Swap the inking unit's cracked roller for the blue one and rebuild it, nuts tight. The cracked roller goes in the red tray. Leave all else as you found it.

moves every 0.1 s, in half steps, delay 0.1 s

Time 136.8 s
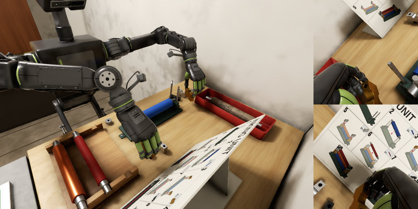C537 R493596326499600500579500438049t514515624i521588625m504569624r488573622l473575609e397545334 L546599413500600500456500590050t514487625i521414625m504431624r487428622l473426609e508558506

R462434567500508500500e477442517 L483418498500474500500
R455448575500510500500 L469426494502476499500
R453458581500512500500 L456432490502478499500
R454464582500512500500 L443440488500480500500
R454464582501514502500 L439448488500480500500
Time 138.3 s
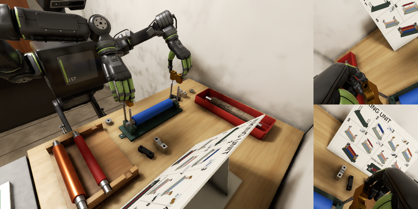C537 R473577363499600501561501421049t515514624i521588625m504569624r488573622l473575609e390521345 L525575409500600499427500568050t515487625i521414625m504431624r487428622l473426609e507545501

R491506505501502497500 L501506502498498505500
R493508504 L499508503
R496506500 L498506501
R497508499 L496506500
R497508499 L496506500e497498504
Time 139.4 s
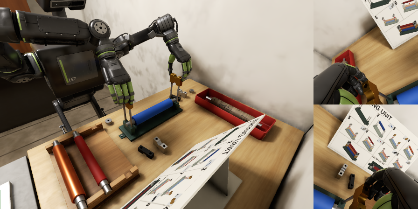C537 R473580364500600501560500420049t515514624i521588625m504569624r488573622l473575609e390522344 L526578410497600499426499567050t515487625i521414625m504431624r487428622l473426609e507546501

R496532502e507506501 L499530503497502499500
R497544499e511510499 L498542501
R497556499e515518494 L496556500500500500500
R496564497e518522492 L498566501
R496564497 L498566501
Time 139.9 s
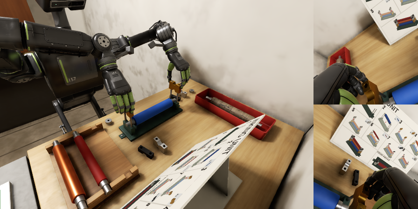C537 R472592364500600501560500420049t515514624i521588625m504569624r488573622l473575609e392524343 L525590410497600498427499568050t516488625i522414625m504431624r487428622l473426609e508550503

R496556500500500500500 L496558502
R496544500 L496544502
R496530500 L496530502
R497514499 L498514501
hold
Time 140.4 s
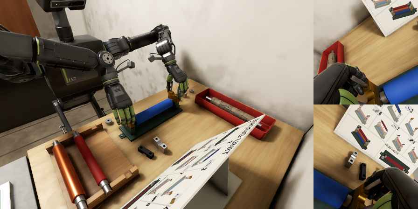C537 R472605364500600501560501420049t516514624i521588625m504569624r488573622l473575609e396530342 L525603410497600498427499568050t516487625i522414625m504431624r487428622l473426609e509555504

hold
Rt501513499i499487500 L498498501t501487498i499513499
Rt500504500i500496500 Lt500496500i500504500
Rt500499500i500501500m500501500r500501500l500501500 Lt500501500i500499500m500499500r500499500l500499500
Rt500497500i500503500m500504500r500504500l500504500 Lt500503500i500497500m500496500r500496500l500496500
Rt500495500i500505500m500506500r500506500l500506500 Lt500505500i500495500m500494500r500494500l500494500
R497498499t500495500i500505500m500513501r500511500l500508500 Lt499504500i499495500m500487501r500488500l500489500
Ri500502500m500511501 Lt499502500i499500500m500489501r500491500
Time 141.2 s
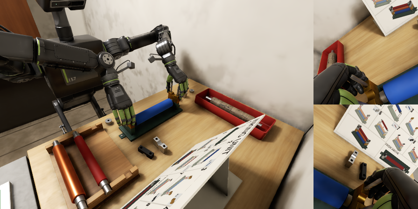C537 R472605364500600501560501420059t515510625i522593625m504574624r488578622l473581609e397530342 L526603410498600498426499568059t516492625i522409625m504426625r487423622l473421609e509555504

Ri500497500r500505500 Li499505500
Rt499496499m500506500r500504500l500506500 Lt499502499i500505500m500494500r500496500l500496500
Rt499496499i500495500 Li500502500
R496496500 L497494499t499502500r500497500l500498500
R496476500t500500501 L497482499
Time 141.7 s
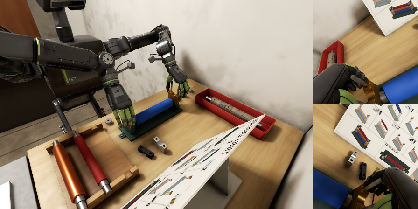C537 R472605363500600501560501420068t515505624i521590625m504587625r488587622l473590609e396530342 L526603410498600498426499568066t515494624i521412625m504413625r487413622l473410609e509555504

R495452498500502500500t500502501i499498500 L497466504i500499500m500499500l500499500
R489428488499508498500 L505450518t500499500r500499500
R478420478499516494500t501500500i499500500r500499500l499500500 L515448535t501500500m500498500r500498500l499498499
R470438466500526491500t500504500i500498500m500498500 L526480556501502497500i500499500
R462464457499532489500t500503500r500498500l500499500 L536518574t500502500i500498500m500498500r500498500l500498499
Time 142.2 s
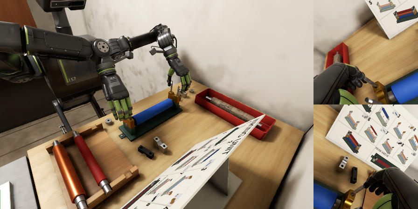C537 R470592361502600501555499417067t515505625i521587625m504587625r488588622l473589609e391525342 L527594413498600498426500568068t515495624i521411625m504412625r487411622l473409609e507556507

R460488453499534489500t500504500i500497500 L540542581502502499500l500499500
R460498452498534488500t500501500m500498500r500498500l500500499e469490494 L540546581t500503500i500498500m500498500r500498500l500498500
R459506450498536488500t500505500i500497500l499502499 L538544577504502498500t500502500
R459506450498536488500t500499500i501500500m500500501r500498500l499502499 L533540568
R458506448499534489500t500505500i500497500m500498500r500499500l499503499 L522538547
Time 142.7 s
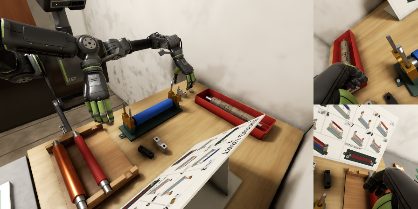C537 R461588348513599497527493404059t515510625i521584625m504585625r488585622l474584611e381522340 L538604434499600499428500569074t515498624i521409625m504409625r487408622l473407608e499572522

R456506445499534489500t500500499i500499500m500499500r500498500l499502498 L511536524
R453508439498536488500t500505500i500497500m500498500r500499500 L501522506
R449510437498536488500t499500500i500499500r500498500
R446510432499534489500t500499500m500498500l499500500e459508484
R442510429499534489500t500500499m500499500r500498500l500499500
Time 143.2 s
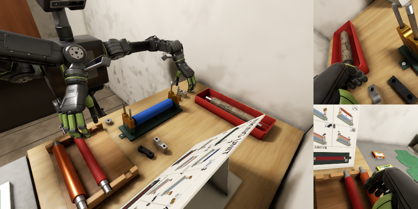C537 R449590333522597490493491401053t515514624i521581625m504583626r488583622l473585609e372524335 L542611441499600500428500569074t515498624i521409625m504409625r487408622l473408608e495577526

R447512433498534488500t501500500m500498500
R452516442498534488500t500501500m500499500r500498500l500498500
R463520454499536489500t500506500i500496500m500498500
R474524469499536489500t500501500i500499500m500499500r500498500l500498500
R482530480498536488500t500506500i500497500m500497500
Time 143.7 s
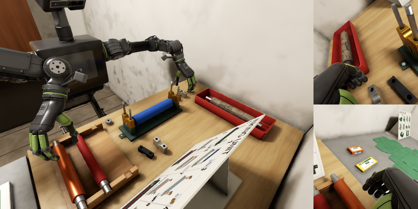C537 R436595315528594480458493410049t515516624i521579625m504580626r488580622l473583609e364529330 L541611441499600500428500569074t515498624i521409625m504409625r487408622l473408608e495577526

R488532486498534488500t499500500i500499500m500499500l500498500
R491534491499534489500t500499500m500498500r500499500
R494534497499534489500t500498500i500499500r500499500e533512498
R496534500499530489500e531512499
R498530501500524491500
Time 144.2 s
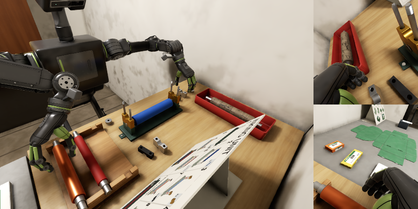C537 R434604312529590468431497427047t515516624i521578625m504578626r488579622l473580609e371533329 L542611441499600500428500569074t515498624i521409625m504409625r487408622l473408608e495577526

R498518501500514496500
hold
hold
hold
R500516500503500501500 L498498501
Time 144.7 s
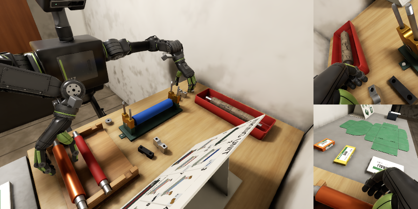C537 R434608313529589466425499434046t515516624i521577625m504578626r488578622l473580609e373535328 L541611441499600500428500569074t515498624i521409625m504409625r487408622l473408608e495577526

R502534499506500503500
R500542500
R499536498
R497522499
hold
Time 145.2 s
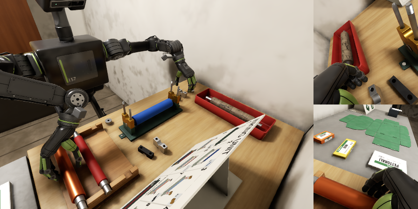C537 R434616313528591468425500434046t515516624i521577625m504578626r488578622l473580609e376539327 L542611441499600500428500569074t515498624i521409625m504409625r487408622l473408608e495577526

hold
R498498501t500505500i500494500m500494500r500494500l500494500
Rt500511500i500488500m500487500r500488500l500488500
Rt500511500i500488500m500487500r500488500l500488500
Rt500510500i500500499m500497500r500494500l500495500
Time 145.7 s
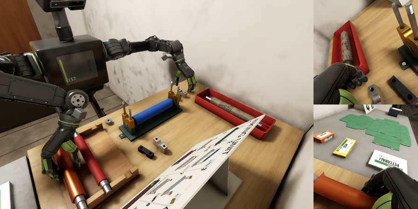C537 R434617313528591468425500434032t515523624i521571626m504569626r488570622l473571609e376539327 L542611441499600500428500569074t515498624i521409625m504409625r487408622l473408608e495577526

Rt501505498i500496498m500499498r500496500l500496500
Rt502517495i500490497m500497497r500497499l500499500
Rt503527491i500484496m500492497r500495498
R497498499500500500500t502528491i499484496l500498500
Rt502528491i499483496m500492498
Rr500497499
hold
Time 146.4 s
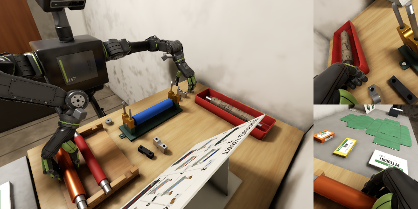C537 R434617313528591468426500433029t515524624i521568625m504567625r487566621l473567609e376539327 L542611441499600500428500569074t515498624i521409625m504409625r487408622l473408608e495577526

Rt503529490l501498499
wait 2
R498478501l500499500
R498456501500498500500
R498442501500484500500
R497436504500472500500
R500438509499464498500
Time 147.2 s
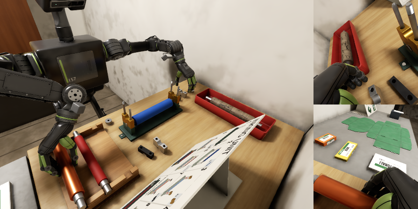C537 R435609313530591471431499428029t515525624i521569626m503567625r487566621l473567609e370535328 L542611441499600500428499569074t515498624i521409625m504409625r487408622l473408608e495577526

R508444514499462498500e456474508
R518452524499464498500t501528490e472476511
R528454535500464500500e485480510
R541458550502464499500e505482513
R554462564501464497500e520480516
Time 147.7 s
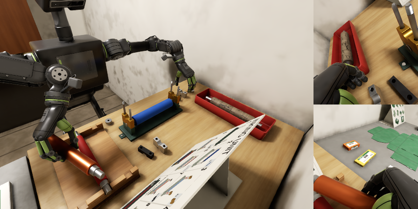C537 R440596319538591482459500409029t515525624i521569626m503567625r487566621l473567609e364529330 L542611441499600500428500569074t515498624i521409625m504409625r487408622l473408608e495577526

R560466572499462498500e530480518
R561466574500462500500e535482517
R561464574502464499500e537484518
R560466572501464497500e538486520
R562466571501464497500e538488520
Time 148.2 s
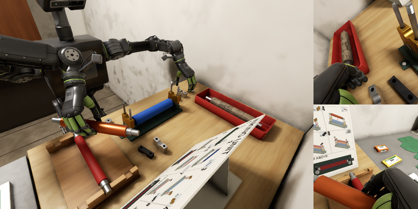C537 R456589337542590495488500401029t515525624i521569626m503567625r487566621l473567609e372525334 L542611441499600500428500569074t515498624i521409625m504409625r487408622l473408608e495577526

R562466571500464500500e539490522 Le500508500
R561466574500464500500e539492522
R561464574501464497500e539494522
R560464572501464497500e541496521
R562466571501462497500e544500521
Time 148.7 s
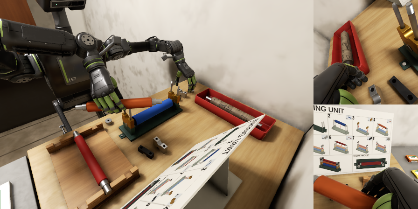C537 R474582357542590510522501402029t515525624i521569626m503567625r487566621l473568609e383523339 L542611441499600500428500569074t515498624i521409625m504409625r487408622l473408608e495578526

R563466573501462497500e545502523
R562466571501464497500e549506526
R560470572499464498500e551510527
R559484570499464498500e553516526
R548522558502472499500e551526518
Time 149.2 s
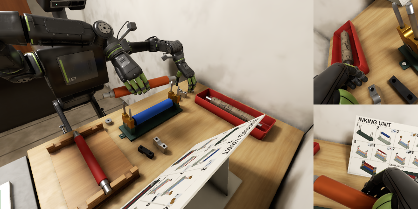C537 R493574380536590525556500417029t515525624i521569626m503567625r487566621l473567609e398525347 L542611441499600500428500569074t515498624i521409625m504409625r487408622l473408608e495578526

R536560540502480499500e546536509
R518582520502488499500e537538500
R503582505e525534495
R495566498t500528491i500483495
R493542499
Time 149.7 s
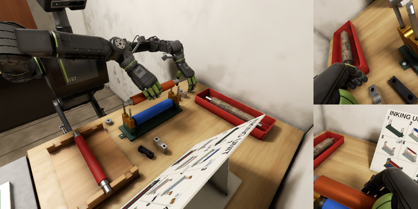C537 R500590387532590530567501426029t515525624i521569626m503567625r487566621l473567609e405533347 L542611441499600500428500569074t515498624i521409625m504409625r487408622l473408608e495578526

R496516500
R496502500
hold
hold
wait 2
R496492497
